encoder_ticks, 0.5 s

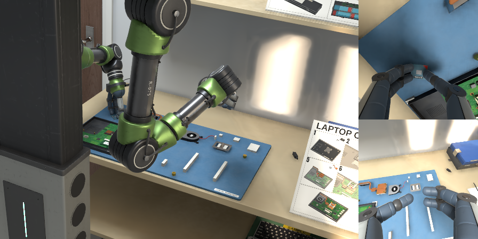R joints 25 -14 131 52 -88 63, 492 -280 1100, 73 -8 -68, -8 -100 3, 16, tips 0 -17 130, 12 16 131, -12 16 131. L joints 3 36 38 31 -101 50, 609 190 876, 0 0 -100, -59 -81 0, 18, tips 0 18 145, 12 -17 146, -12 -17 146. Torso joints 768. Base. Camera -997 -737 1854, 82 33 -47, 41 -91 7
2331,1884,3535,2636,1048,2768,16,0,-17,130,12,16,131,-12,16,131,2078,2458,2484,2395,903,2613,18,0,18,145,12,-17,146,-12,-17,146,768,0,0,2048

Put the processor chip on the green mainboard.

2332,1886,3542,2636,1042,2774,16,0,-17,129,12,16,131,-12,16,131,2078,2449,2506,2397,891,2621,3,0,13,144,12,-14,145,-12,-14,145,792,0,0,2048
